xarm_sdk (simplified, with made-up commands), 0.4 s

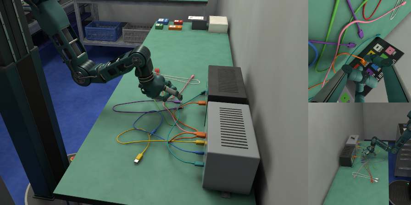R 586 -6 918, 72 33 -61, 53 30 79, 33, tips 0 30 107, 19 11 153, -19 11 152. Base. Camera 660 -893 1488, -15 82 -56, 98 18 -1
arm.set_servo_cartesian([585.6, -5.6, 918.2, 127.3, 2.3, 116.5])
arm.set_gripper_position(187)
arm.move_thumb(0.0, 29.8, 106.6)
arm.move_index(19.2, 11.1, 153.0)
arm.move_middle(-18.9, 10.9, 152.1)
base.move(0.0, 0.0, 0.0)

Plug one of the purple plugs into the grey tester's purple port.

arm.set_servo_cartesian([583.0, 8.0, 889.1, 130.8, 0.2, 117.2])
arm.set_gripper_position(185)
arm.move_thumb(0.0, 29.7, 106.7)
arm.move_index(19.0, 10.6, 153.1)
arm.move_middle(-18.5, 11.3, 152.2)
base.move(0.1, 0.0, 0.0)
